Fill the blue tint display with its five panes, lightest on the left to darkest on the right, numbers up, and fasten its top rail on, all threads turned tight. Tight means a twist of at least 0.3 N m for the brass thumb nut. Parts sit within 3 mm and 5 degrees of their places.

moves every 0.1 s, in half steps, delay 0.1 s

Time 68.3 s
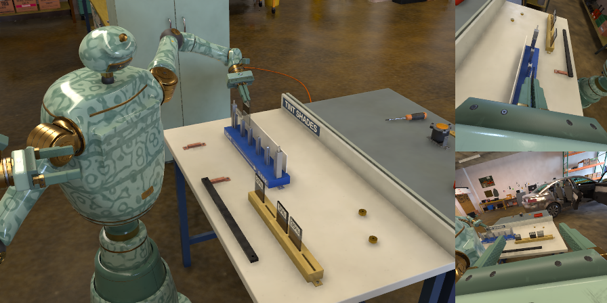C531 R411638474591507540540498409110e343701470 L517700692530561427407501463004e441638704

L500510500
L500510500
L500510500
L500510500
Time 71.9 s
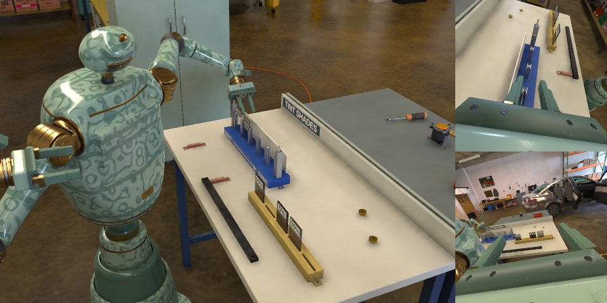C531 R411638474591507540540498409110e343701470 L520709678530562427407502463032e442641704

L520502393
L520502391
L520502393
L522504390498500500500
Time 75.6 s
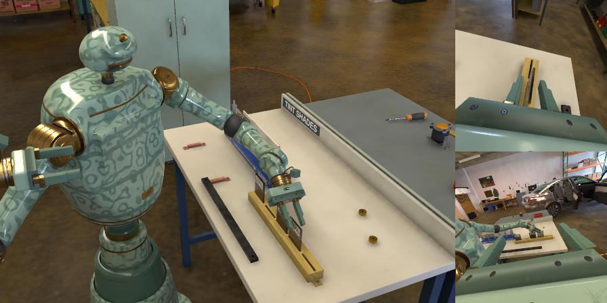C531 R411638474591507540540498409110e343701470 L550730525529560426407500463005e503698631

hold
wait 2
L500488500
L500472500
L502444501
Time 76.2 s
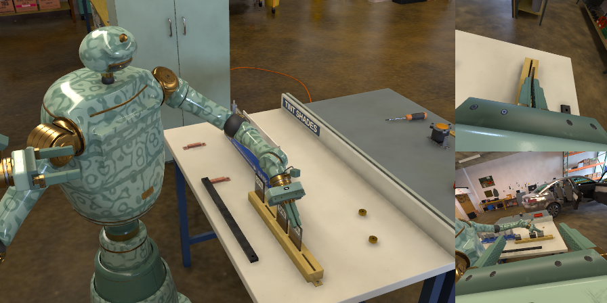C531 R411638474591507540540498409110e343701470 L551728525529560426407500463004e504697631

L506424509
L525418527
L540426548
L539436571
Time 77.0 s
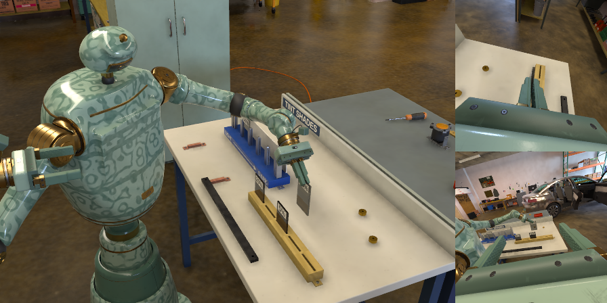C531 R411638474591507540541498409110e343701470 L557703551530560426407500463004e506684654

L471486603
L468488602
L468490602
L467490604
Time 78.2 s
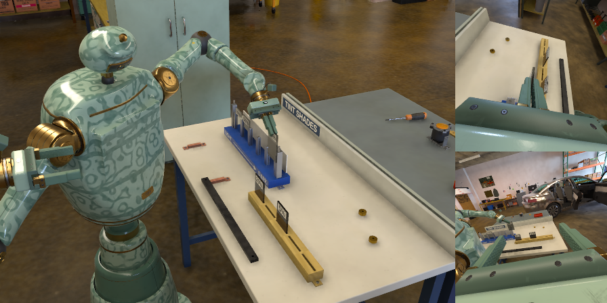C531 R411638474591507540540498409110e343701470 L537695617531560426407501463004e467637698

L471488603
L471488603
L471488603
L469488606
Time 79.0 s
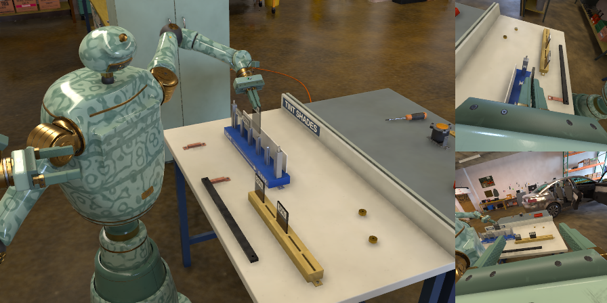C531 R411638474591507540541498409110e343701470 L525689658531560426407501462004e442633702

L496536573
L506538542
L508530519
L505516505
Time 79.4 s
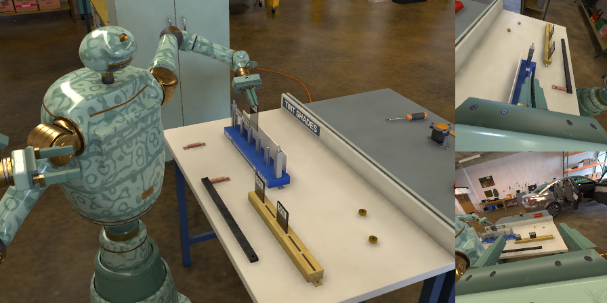C531 R411638474591507540540498409110e343701470 L525696671530560426407501463004e442637703

L502506501
hold
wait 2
L498502500
L499504504
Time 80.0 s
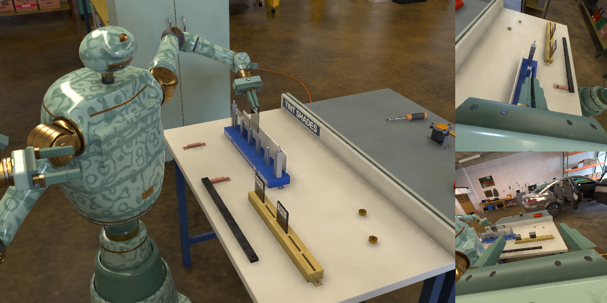C531 R411638474591507540540498409110e343701470 L525697671531560426407501463004e442637703

L499506506
L499508506500500498500
L499510506
L499510504
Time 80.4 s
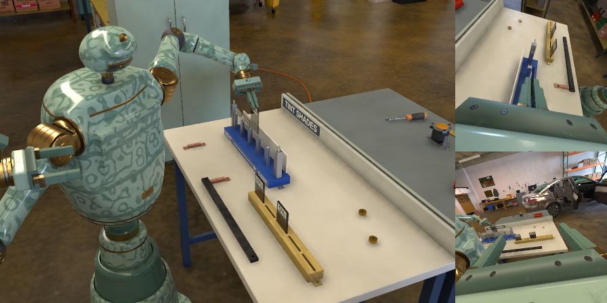C531 R411638474591507540540498409110e343701470 L525699672531560426407502463004e443638703

L499510502
L500510500
L500510500
L500510500
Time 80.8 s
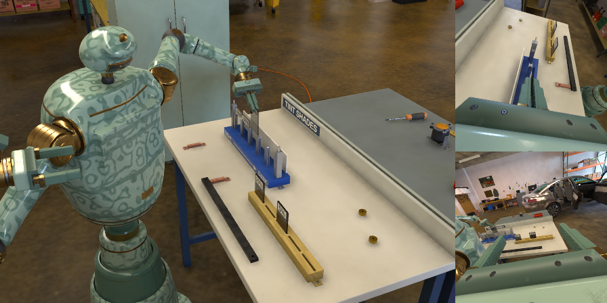C531 R411638474591507540540498409110e343701470 L525701672531560426407502463004e443639704

L500510500
L500510500
L500508500
L500504502
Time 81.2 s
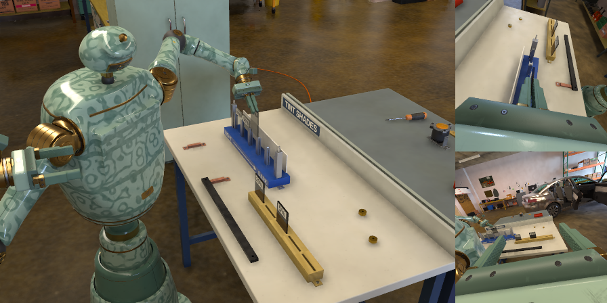C531 R411638474591507540540498409110e343701470 L525703672531560426407502463004e444640704

hold
L500500500
hold
hold
L500508500
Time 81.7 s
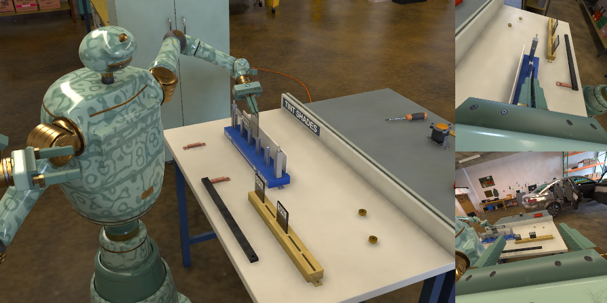C531 R411638474591507540540498409110e343701470 L525704672531560426407502462004e444640704

L500520500
L500536500
L500550500e511530504
L500560500e513534503
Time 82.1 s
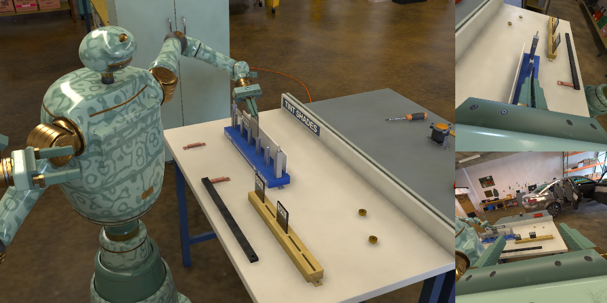C531 R411638474591507540540498409110e343701470 L525710672531560426407502463004e446644704

L498558500e519528502
L498546500500500500500
L500530500
L500516500
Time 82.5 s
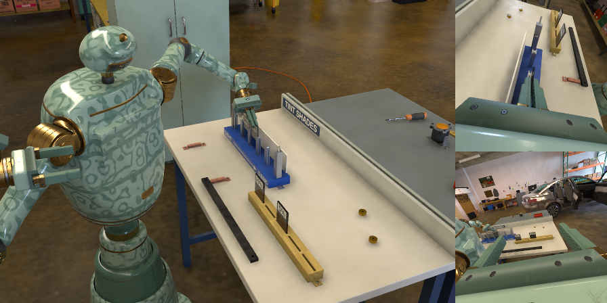C531 R411638474591507540540498409110e343701470 L525721672531559426407502463004e449648704

hold
hold
hold
L498500500500500500528
hold
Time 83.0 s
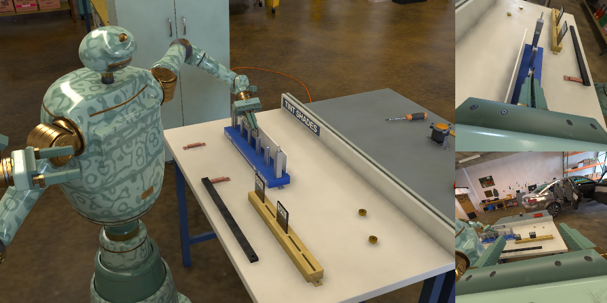C531 R411638474591507540540498409110e343701470 L525722672531560426407502462004e449649704

L500500500
hold
hold
hold
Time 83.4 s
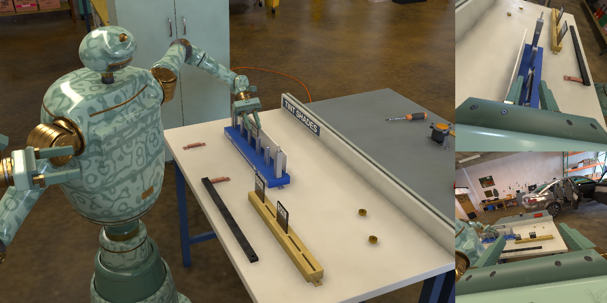C531 R411638474591507540540498409110e343701470 L525722672531560426407502462032e449649704

hold
L500486500
L500470500
L500448492
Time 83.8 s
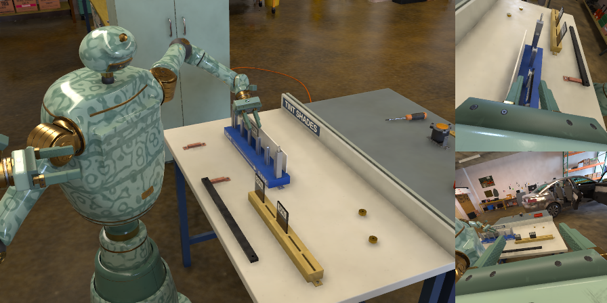C531 R411638474591507540540498409110e343701470 L525720672531560426407502462032e448647704

L499434478
L499450443500500502500
L502478409
L504496392
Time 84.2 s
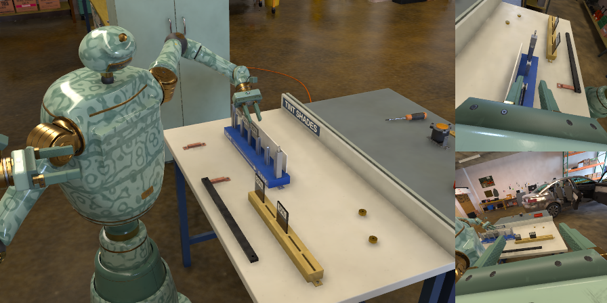C531 R411638474591507540540498409110e343701470 L525710664531560426407501462032e445643704

L501504391500500500500
L499506391502500500500
L501506391
L501508391500502502500
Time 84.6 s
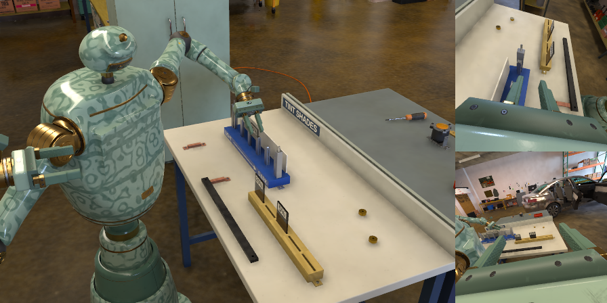C531 R411638474591507540540498409110e343701470 L526711638531561427407502462032e453641703

L501508389500502502500
L501508391502500501500
L501506397
L499506418
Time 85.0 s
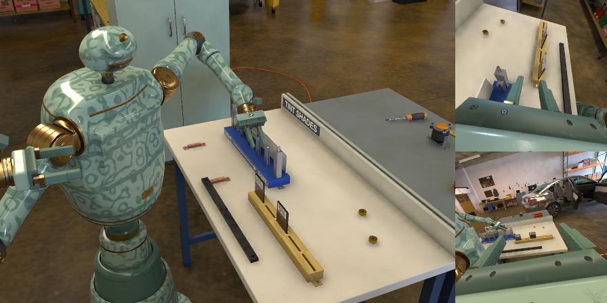C531 R411638474591507540540498409110e343701470 L526713614529563428407501463032e468640698

L500506438e552502476
L501506451e544500477
L501504452500498502500e545494473
L500508455e542502476
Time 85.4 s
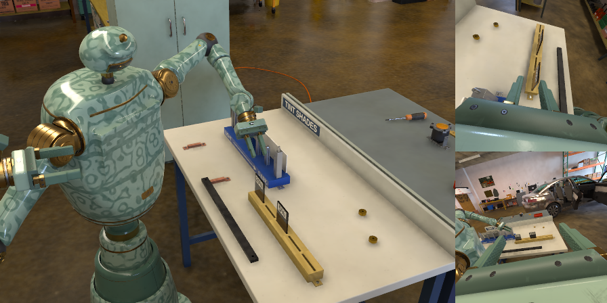C531 R411638474591507540540498409110e343701470 L527714602529563428407501464032e479640692

L497512460e526532490
L498514466
L499516467
L498518466
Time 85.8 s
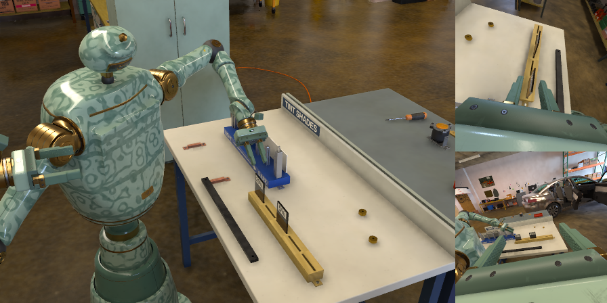C531 R411638474591507540540498409110e343701470 L526717595528563428407500464032e482646691

L501530467
L502552473
L502556481
L501544487
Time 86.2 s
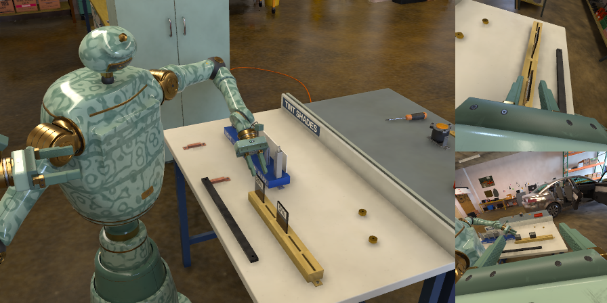C531 R411638474591507540540498409110e343701470 L526727588528563428407500464032e484667690

L503524493
hold
hold
hold
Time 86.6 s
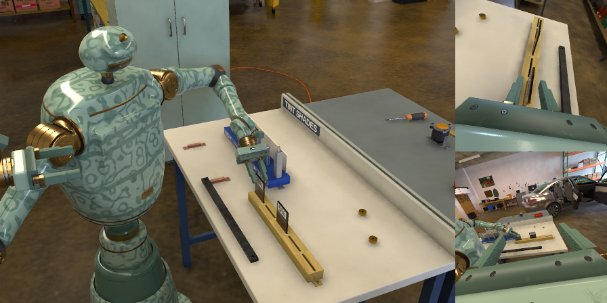C531 R411638474591507540540498409110e343701470 L526730587528563428407500464032e484671689

L500500502500500498500
hold
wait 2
L500502500
L500504500500500500468
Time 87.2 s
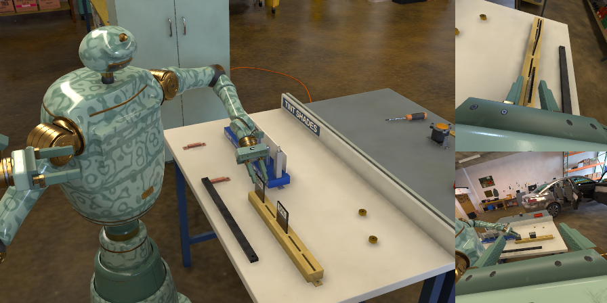C531 R411638474591507540540498409110e343701470 L526730587529563428407501464032e483671689

hold
L498500500
hold
hold
hold
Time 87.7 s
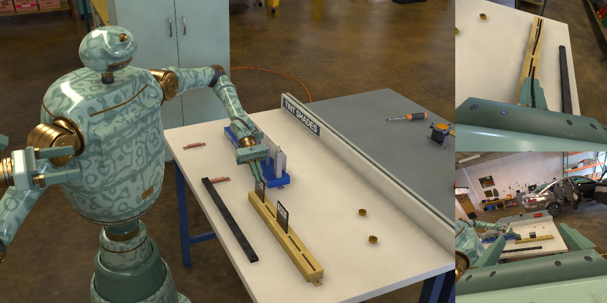C531 R411638474591507540540498409110e343701470 L526731587529563428407501464004e483671689

L500488500
L500472500
L500448502
L506430507
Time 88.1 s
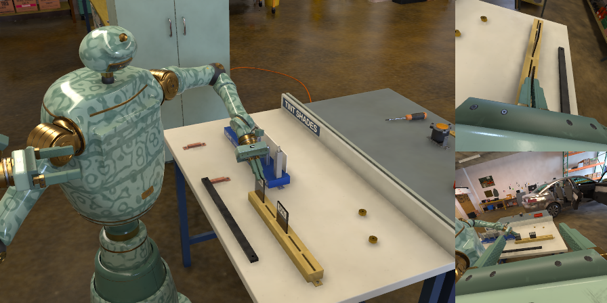C531 R411638474591507540540498409110e343701470 L526725587529563428407501464004e484667690

L522422524
L536426541
L538438557500502500500e483402508
L532446568e470418511
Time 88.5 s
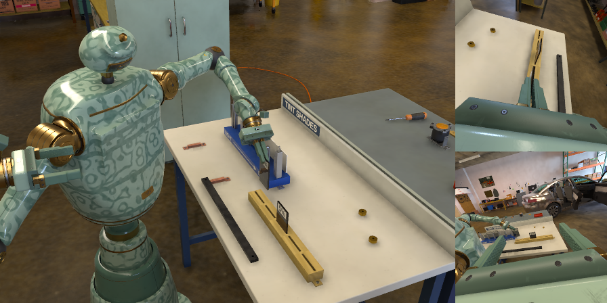C531 R411638474591507540540498409110e343701471 L532711593529563428407501464004e483653691

L519454582e449436520
L505458591e433452528
L492462596500500500500e424466528
L486464598e422474526
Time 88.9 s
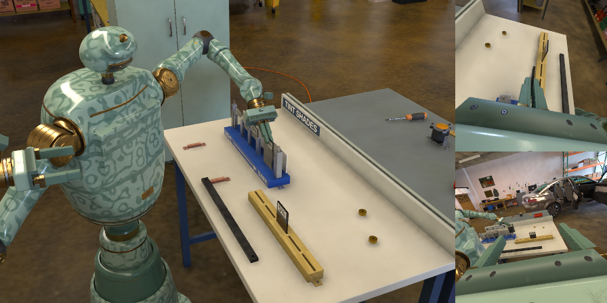C531 R411638474591507540540498409110e343701470 L535700614530563428407502463004e469637697

L485470596e427482521
L486468598e430484516
L486472598502500501500e433490513
L488476597e445492509
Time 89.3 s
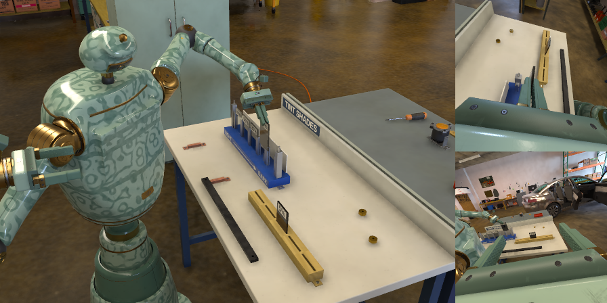C531 R411638474591507540541498409110e343701470 L532693636530563428407502462004e453634701

L495496585
L506520569
L510532543
L509528521500500500500
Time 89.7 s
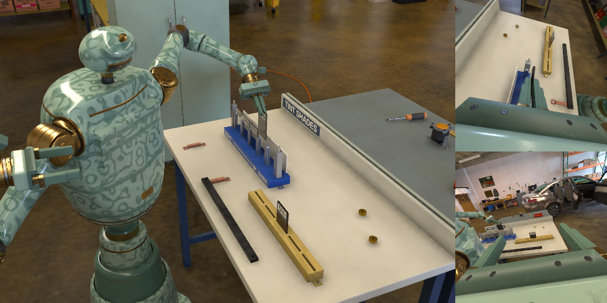C531 R411638474591507540540498409110e343701470 L532695650530563428407501462004e450635702

L506516507
L502508500
L500502500
hold
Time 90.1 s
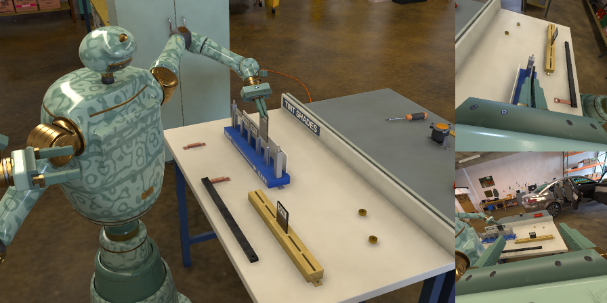C531 R411638474591507540540498409110e343701470 L533698651530563428407502462004e451636702

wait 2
L500500500
L499504504
L497506507
L497508507
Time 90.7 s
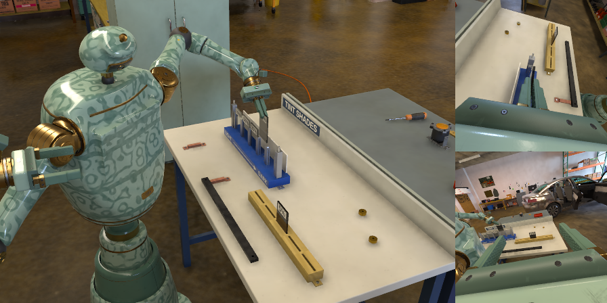C531 R411638474591507540540498409110e343701470 L533699652530563428407502462004e451637702

L499508506
L499508504
L499510502
L500510500
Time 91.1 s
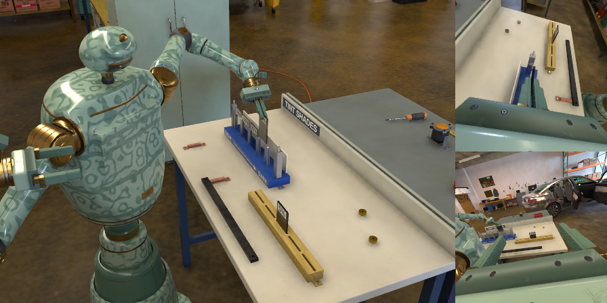C531 R411638474591507540540498409110e343701470 L533700653530563428407502462004e451637702

L500510500498500500500
L500510500
L500510500
L500510500
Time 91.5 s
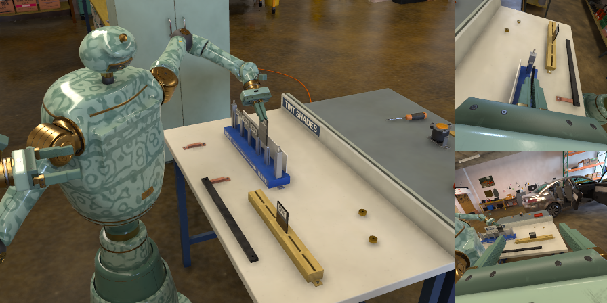C531 R411638474591507540540498409110e343701470 L533703653530562428407501462004e452638702

L498508500
L500504500
hold
L500500500
hold
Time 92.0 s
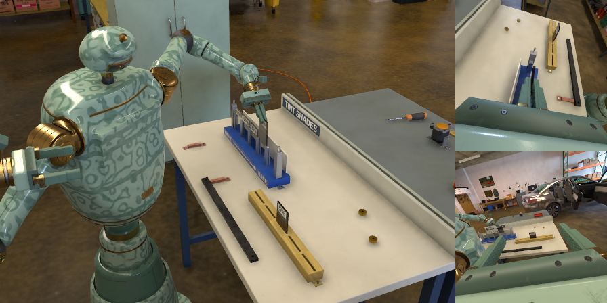C531 R411638474591507540540498409110e343701470 L533704653530562428407501462004e452639703

hold
L498508500
L498518500
L500536500
L500552500
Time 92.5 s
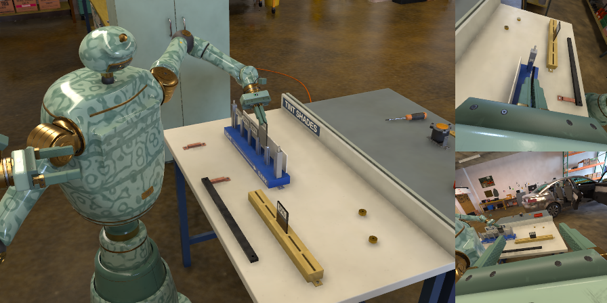C531 R411638474591507540540498409110e343701470 L532707653530562428407501462004e453640703

L500560500
L500556500
L498544500
L498530500
